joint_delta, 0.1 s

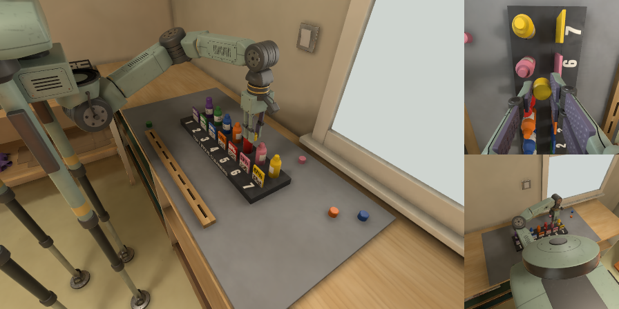R joints -15 111 84 92 68 95 11, 654 -294 169, -1 0 -100, -100 0 1, 25. Torso joints 620. Base. Camera 242 -784 606, 43 64 -64, 84 -54 2

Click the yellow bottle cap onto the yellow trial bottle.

R593499527390515510522490 B500500500
